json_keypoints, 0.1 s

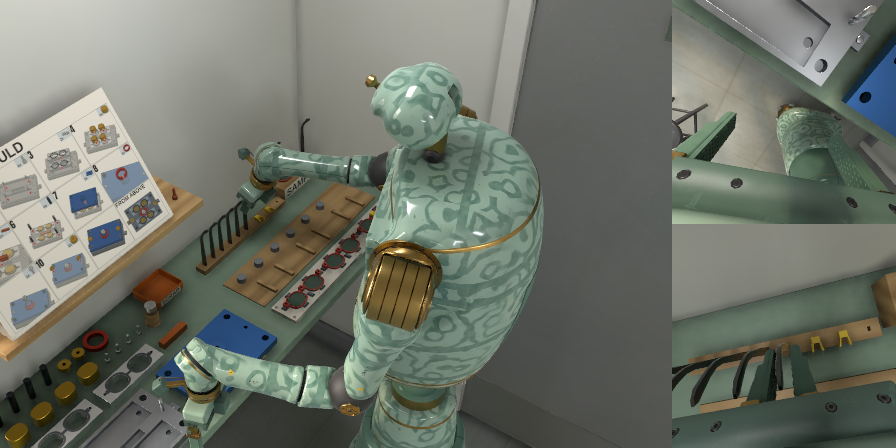R 538 -400 922, 40 -14 -91, -33 -94 0, 17. L 387 263 910, 0 0 -100, 0 -100 0, 110. Base. Camera -93 1138 2321, 18 -73 -66, -97 -26 1
{"right": {"points": [490.0, -383.4, 1031.1, 544.0, -382.7, 922.4, 531.9, -417.2, 922.3]}, "left": {"points": [386.8, 263.2, 1030.2, 386.7, 198.2, 910.3, 386.7, 328.2, 910.2]}, "base": [0.0, 0.0, 0.000]}

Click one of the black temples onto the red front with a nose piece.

{"right": {"points": [503.9, -388.1, 1027.6, 558.0, -387.4, 918.9, 545.9, -421.9, 918.8]}, "left": {"points": [386.6, 263.4, 1030.2, 386.4, 198.3, 910.2, 386.5, 328.3, 910.2]}}
